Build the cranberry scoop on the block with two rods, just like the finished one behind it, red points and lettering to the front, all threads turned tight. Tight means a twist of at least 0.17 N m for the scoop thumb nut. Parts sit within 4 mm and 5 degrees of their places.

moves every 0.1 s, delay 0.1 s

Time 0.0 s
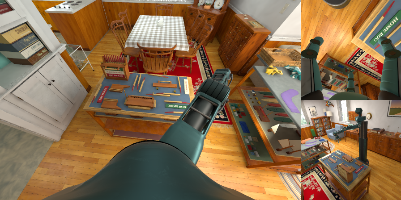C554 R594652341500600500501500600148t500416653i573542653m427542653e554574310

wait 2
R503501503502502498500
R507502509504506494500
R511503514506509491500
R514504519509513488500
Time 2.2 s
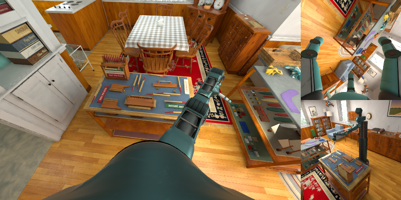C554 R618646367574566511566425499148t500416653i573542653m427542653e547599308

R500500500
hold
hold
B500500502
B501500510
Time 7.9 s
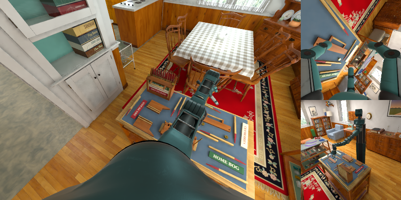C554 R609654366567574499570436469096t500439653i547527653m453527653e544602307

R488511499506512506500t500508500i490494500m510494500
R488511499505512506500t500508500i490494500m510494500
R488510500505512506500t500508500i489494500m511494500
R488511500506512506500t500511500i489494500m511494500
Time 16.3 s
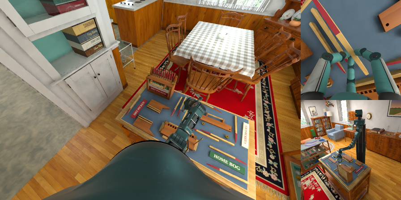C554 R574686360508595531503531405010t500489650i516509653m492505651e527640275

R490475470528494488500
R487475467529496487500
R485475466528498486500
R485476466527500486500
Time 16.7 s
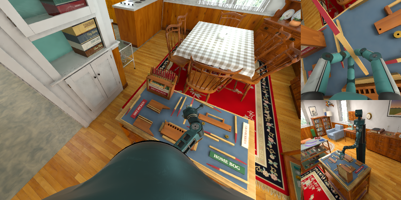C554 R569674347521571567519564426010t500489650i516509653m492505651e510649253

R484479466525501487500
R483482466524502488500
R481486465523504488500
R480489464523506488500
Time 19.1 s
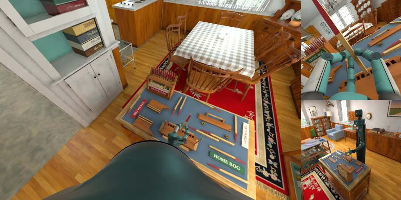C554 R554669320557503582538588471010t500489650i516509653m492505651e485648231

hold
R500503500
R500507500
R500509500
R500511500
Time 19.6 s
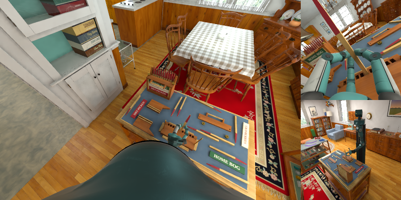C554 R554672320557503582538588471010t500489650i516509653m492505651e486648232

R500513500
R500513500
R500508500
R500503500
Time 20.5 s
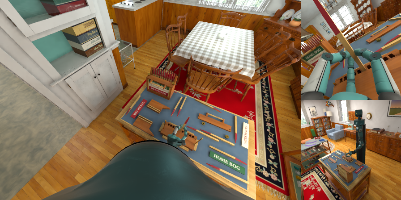C554 R554677320557503582538588471009t500489650i516509653m492505651e489649235

Rt500494502i497498498m496502500
R501499498t500490502i502501499m491505501
R495496491500500499500t500490503m490506502
R488492484500500497500t500495502
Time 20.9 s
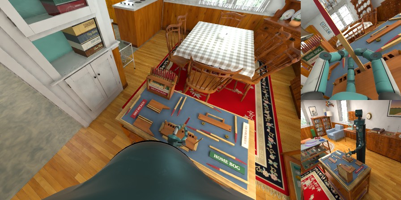C554 R553676318557503582538588471022t500481652i517510652m485509652e487649234

R481483485500498489500t500495501i504502500m493504501
R477473490499495480500m496502500
R477466500498493472500m498501500
R481464509498492468500
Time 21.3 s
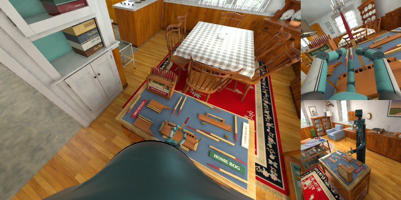C554 R544665315551489585562573472032t500476653i521512652m479512652e480647232

R485465516498491466500
R487467519498490466500
R489471521497489466500
R490474522497489466500
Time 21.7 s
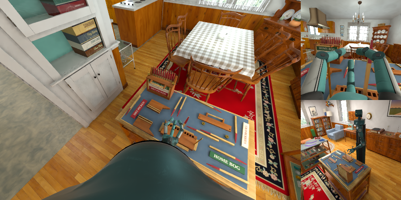C554 R537650322528472592593532482032t500476653i521512652m479512653e484648235

R490477523497490467500
R489480524497490467500
R490482525497490466500
R491483525497490466500
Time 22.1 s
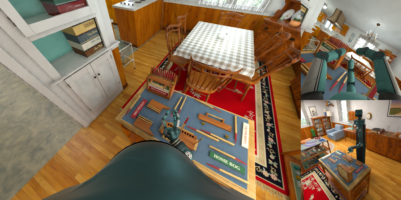C554 R532641333498469595598482496032t500476653i521512652m479512653e495650241

R491486525497490466500
R491488525498491466500
R492489526498491467500
R492491526498491467500
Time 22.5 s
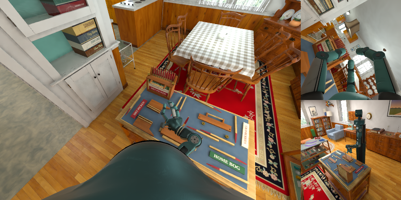C554 R527636344472480594576436509032t500476653i521512652m479512653e507650250

R493494525499491466500
R496497525500490466500
R499502525500489467500
R503507524501489467500
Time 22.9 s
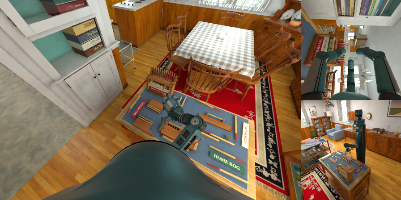C554 R525635355452500588533407518032t500476653i521512652m479512653e517646263

R508513522501487468500
R512518520500485469500
R514522517499483469500
R516525514498482470500
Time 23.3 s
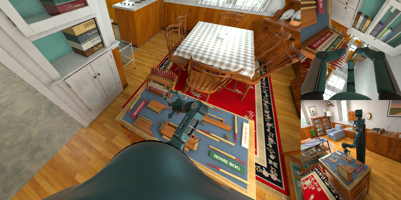C554 R529643363439525575483403518032t500476653i521512652m479512653e524641276

R518526511497481471500
R519527509497480471500
R520527507496479471500
R521527505495479471500
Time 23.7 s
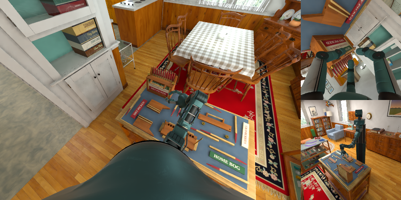C554 R537656367436555554440421510032t500476653i521512652m479512653e528634286

R522527503495479471500
R522527501494479472500
R523527500494479472500
R523527499493479473500
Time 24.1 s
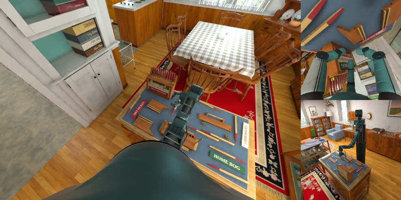C554 R547669367452582530413452491032t500476653i521512652m479512653e528629293

R523526498493478473500
R523525498493478473500
R522526498492479474500
R520526498492480476500
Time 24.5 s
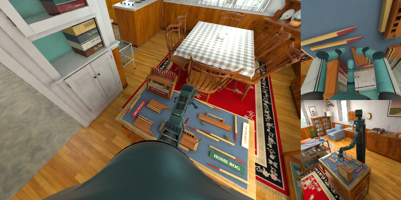C554 R559680365481598507408485464032t500476653i521512652m479512653e525629296

R515528498495485482500
R509529498497491489500
R504523499499495495500
R501515500500498498500
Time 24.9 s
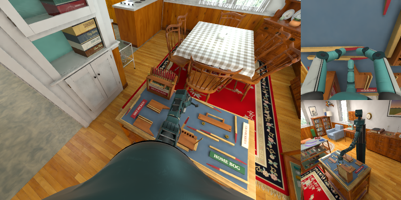C554 R564691365499600499414499449032t500476653i521512652m479512653e522630296

R500508500
hold
hold
R500507499
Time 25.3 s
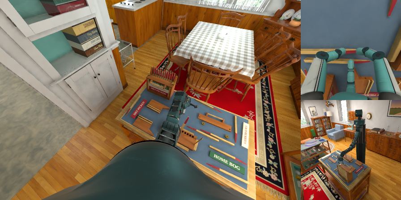C554 R564693365500600500414500449032t500476653i521512652m479512653e522630296

R500515499501501500500
R500517499
R499515500
R499509500
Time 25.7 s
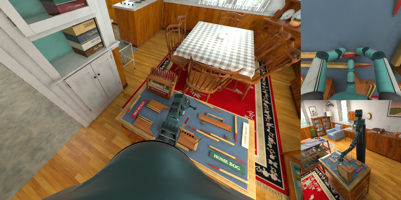C554 R564700364500600500413500450032t500476653i521512652m479512653e522629296

R500503500
hold
Rt500504500i498499500m503499500
Rt500506500i496498500m504497500
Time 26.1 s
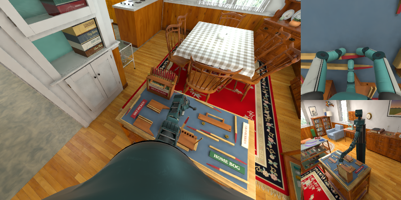C554 R564700365500600501413501450032t500476653i521512652m479512653e523629296

hold
Rt500507499i496498500m505497500
Rt500507499i496498500m505497500
Rt500507499i496498500
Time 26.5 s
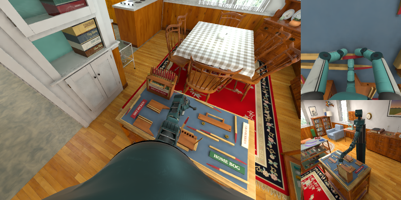C554 R564700365500600501413501450020t500483653i516509652m484509653e522629296

Rt500506500i496498500m502499500
Rt500506500i496498500m500500499
Rt500501499i498499500
Rt500504497i497498498m507496497
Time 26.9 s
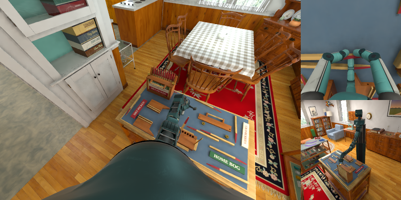C554 R564700365500600501413501450015t500486654i513507653m484509653e523629296

Rt500507496i493496496m512493495
Rt500509495i490495494m514492493
Rt500508497m513493494
Ri493496496
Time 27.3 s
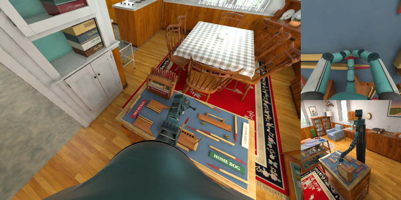C554 R564700365500600501413501450010t500489651i510506650m485509652e523629296

Rt500505498i494497497
Ri494498497
Ri495498497
R499500498i495499497
R500493498i494499497
